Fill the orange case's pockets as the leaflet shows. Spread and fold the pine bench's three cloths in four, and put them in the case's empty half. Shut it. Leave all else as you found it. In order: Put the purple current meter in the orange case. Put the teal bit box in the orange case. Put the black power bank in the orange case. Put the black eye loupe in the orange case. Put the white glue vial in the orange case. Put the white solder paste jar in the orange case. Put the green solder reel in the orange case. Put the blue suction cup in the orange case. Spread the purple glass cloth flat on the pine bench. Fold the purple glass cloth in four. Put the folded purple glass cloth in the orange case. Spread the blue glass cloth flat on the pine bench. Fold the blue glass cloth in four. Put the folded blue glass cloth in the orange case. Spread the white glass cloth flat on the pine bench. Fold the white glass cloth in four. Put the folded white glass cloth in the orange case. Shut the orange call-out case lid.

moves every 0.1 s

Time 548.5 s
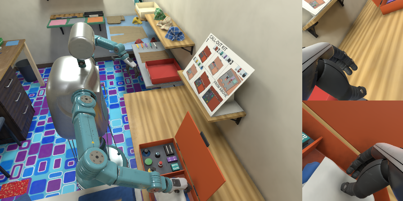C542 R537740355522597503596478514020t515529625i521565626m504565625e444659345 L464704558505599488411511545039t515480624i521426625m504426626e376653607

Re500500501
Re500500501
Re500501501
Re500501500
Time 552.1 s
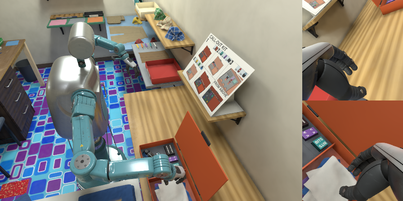C542 R523712353485599496593515534036t515521624i521572625m504573625e437663343 L464704558505599488411511545039t515480624i521426625m504426626e376652607

R501514512507506489500t501498500i500502500m500502500
R501514512507506489500t500494500i500506500m500506500
R501514512507506489500t500498500i500502500m500502500
R501515513507506489500t500493500i500507500m500507500
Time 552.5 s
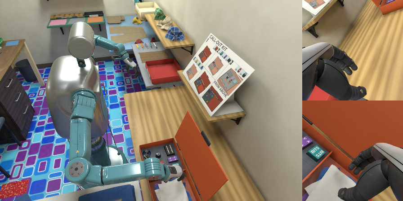C542 R524718359501600506596497526046t515517624i521577625m504578625e430673344 L464704558505599488411511545039t515480624i521426625m504426626e376652607

R500515513507506489500t500498500i500502500m500502500
R500515512507506488500t500493500i500506500m500506500
R500516511506506489500t500498500i500501500m500501500
R500519511505505492500t500494500i500506500m500505500
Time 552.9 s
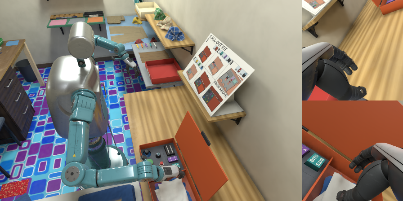C542 R525724364518597515596480516056t515511624i521582625m504582625e422684347 L464704558505599488411511545039t515480624i521426625m504426626e376652607

R500523511503503495500i500504500m500504500
R499525510502501497500
R499524507
R499518505
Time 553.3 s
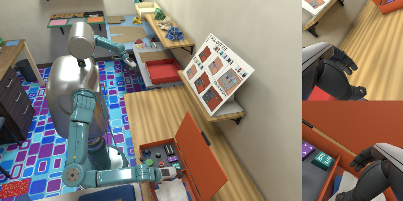C542 R525734368523596518596474513063t515508624i521586625m504586625e420690350 L464704558505599488411511545039t515480624i521426625m504426626e376652607

R499511503
hold
hold
R500500500
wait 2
R501501499
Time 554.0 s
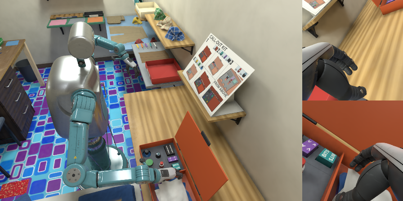C542 R525737369523596518596474513063t515508624i521586625m504586625e419691351 L464704558505599488411511545039t515480624i521426625m504426626e376652607

R502503499
R503504498
R503504499
R501503500
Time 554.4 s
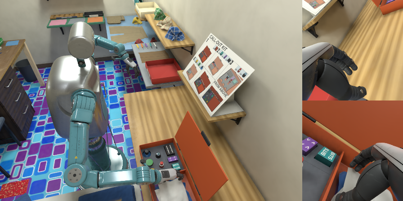C542 R526738369523596518596474513063t515508624i521586625m504586625e421692351 L464704558505599488411511545039t515480624i521426625m504426626e376652607

R500503500
R500503500
R500503500
R500503500
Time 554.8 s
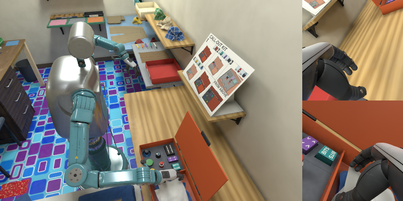C542 R526739369523596518596474513063t515508624i521586625m504586625e421692351 L464704558505599488411511545039t515480624i521426625m504426626e376652607

R500504500
R500504500
R500503500
R500503500
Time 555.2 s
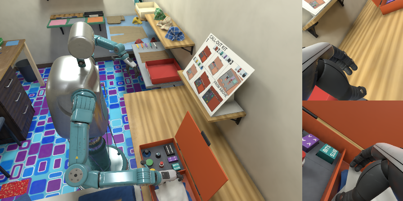C542 R526741369523596518596474513064t515508624i521586625m504586625e421693351 L464704558505599488411511545039t515480624i521426625m504426626e376652607

R500503500
R500503500
R500503500
R500504500
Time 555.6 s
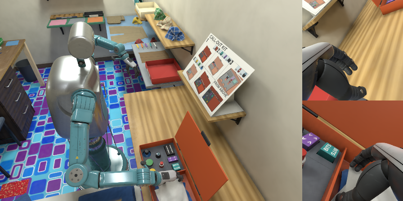C542 R526742369523596518596474513064t515508624i521586625m504586625e421693352 L464704558505599488411511545039t515480624i521426625m504426626e376652607

R500504500
R500504500
R500503500
R500500500
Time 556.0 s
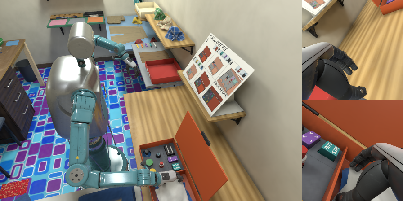C542 R526743369523596518596474513064t515507624i521586625m504586625e421694352 L464704558505599488411511545039t515480624i521426625m504426626e376652607

hold
hold
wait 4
R499500500
R498500500t501500500
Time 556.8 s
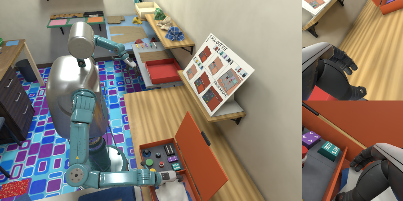C542 R526743369523596518596474513064t515507624i521586625m504586625e421693352 L464704558505599488411511545039t515480624i521426625m504426626e376652607

R497501499
R497501498
R497500498
R496500498
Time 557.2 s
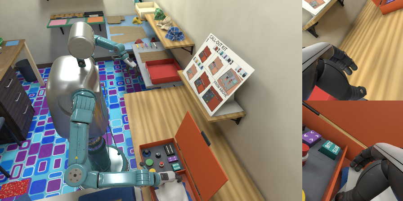C542 R524743368523596518596474513063t516508624i521586625m504586625e420693352 L464704558505599488411511545039t515480624i521426625m504426626e376652607

R496500499t499499500
R496501499
R496501498
R496501498
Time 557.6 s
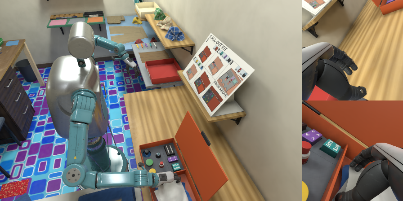C542 R523743367523596518596474513063t516508624i521586625m504586625e418693352 L464704558505599488411511545039t515480624i521426625m504426626e376652607

R496501498t499498500
R496500498
R496500499
R496501499
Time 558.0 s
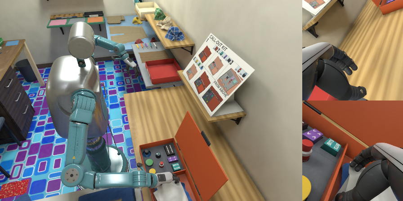C542 R521743367523596518596474513063t515508624i521586625m504586625e416693352 L464704558505599488411511545039t515480624i521426625m504426626e376652607

R497501498t499498500
R497500498
hold
R499501500
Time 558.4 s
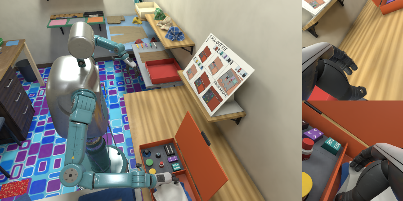C542 R520743366523596518596474513064t515507625i521586625m504586625e415693352 L464704558505599488411511545039t515480624i521426625m504426626e376652607

Rt499498500
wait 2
R500498500
R500495500
R500491500
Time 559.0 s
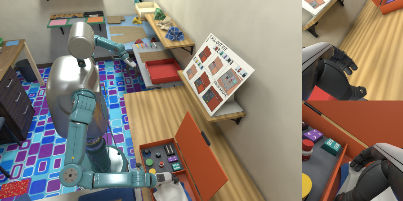C542 R520742366523596518596474513065t515506625i521586625m504586625e415693352 L464704558505599488411511545039t515480624i521426625m504426626e376652607

R500488500t500500499
R501482498t500501500
R502478496t501502500i500499500m500499500
R502479495498499503500
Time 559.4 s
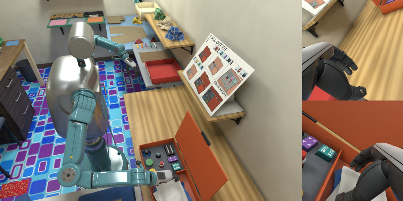C542 R520735365523596517596475513064t515507624i521586625m504586625e415690350 L464704558505599488411511545039t515480624i521426625m504426626e376652607

R502483495497499505500t500503500i500497500m500497500
R503486494496498507500t500503500m500499500
R503489495495498509500t500509500i500495500m500497500
R503490495494497509500t500501500i500499500m500499500
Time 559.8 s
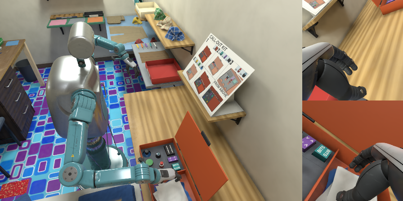C542 R521729363512599512598486517055t515513624i521582625m504584625e420684347 L464704558505599488411511545039t515480624i521426625m504426626e376652607

R503491495494497509500t500506500i500496500m500497500
R503491495495497509500t500501500i500498500
R503491495495498510500t500503500i500497500
R503491495494498510500t500510499i500493499m500496499
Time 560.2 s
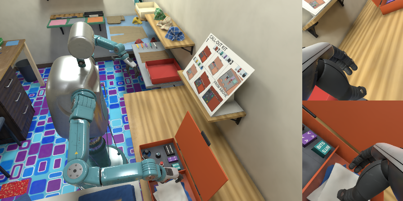C542 R522726360498600504598501522050t515515624i521579625m504581625e427675344 L464704558505599488411511545039t515480624i521426625m504426626e376652607

R503491495494497509500t500502500i500497500m500495500
R502492495495497508500t500503500i500498500m500498500
R502493496496498507500t500497500i500501500m500498500
R502495497497499505500
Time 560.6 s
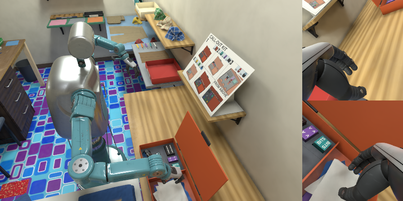C542 R522722358487599497596513525043t515518624i521576625m504578625e434667343 L464704558505599488411511545039t515480624i521426625m504426626e376652607

R501497498498499504500
hold
hold
hold
R500498500 L500498500
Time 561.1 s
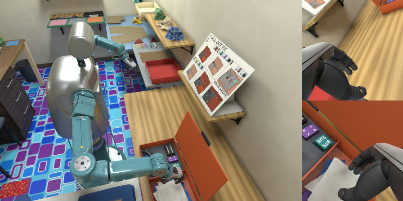C542 R522722358484599496595516525044t515517624i521576625m504577625e436664343 L464704558505599488411511545039t515480624i521426625m504426626e376652607

R500493500e498498500 L500493500e499492500
R500485500e498493501 L499485500e499484500
R499478500500500499500e498486501 L499478500e499478500
R499474500e498482501 L500473500e499476500
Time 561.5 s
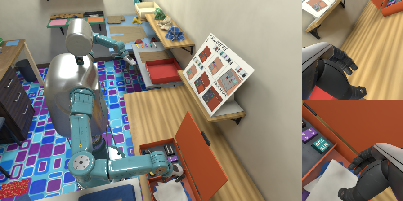C542 R522716358485599496596515525044t515517624i521576625m504577625e436661343 L464698558506599488411511545039t515480624i521426625m504426626e376647607

R500472500e499479500 L500472500e499476500
R500474500e500478500 L500475500500500500500e499479499
R500478500e500478500 L500478500e499481500
R500480500e500479500 L500479500e499481500
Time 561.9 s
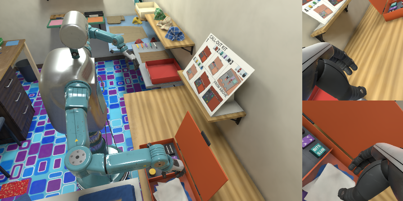C542 R522705358485599496596515525044t515517624i521576625m504577625e436652343 L464687558506599488411511545039t515480624i521426625m504426626e376637607

R500479500e500480501 L500480500e500481500
R500479500e500481501 L500480500e500481500
R500479500e500483502 L501479500e500481500
R500479500e501484502 L500478500e500481500
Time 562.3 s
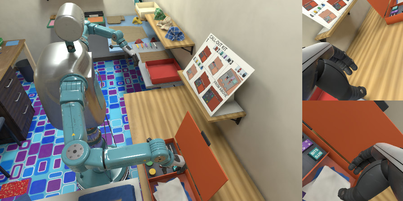C542 R522696358485599496596515525044t515517624i521576625m504577625e436644344 L464679558506599488411511545039t515480624i521426625m504426626e376629607

R500480500e501486502 L500480500e500482500
R500484500e501489503 L500483500e500484500
R500490500e501493504 L500489500e501487500
R500496500500500501500 L500496500
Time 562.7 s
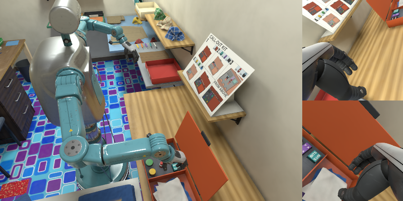C542 R522690358485599496596516525044t515517624i521576625m504577625e436639345 L464672558506599488412511545039t515480624i521426625m504426626e376623607

hold
hold
hold
R500499500 L500499500
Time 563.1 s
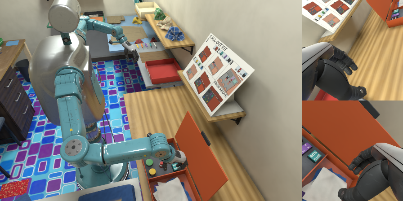C542 R522690358484599496595516525044t515517624i521576625m504577625e436639345 L464672558506599488411511545039t515480624i521426625m504426626e376622607

hold
R501499500
R504498502500500498500e503507503
R510495505500500497500e505512506
R516492510501501495500e510518510
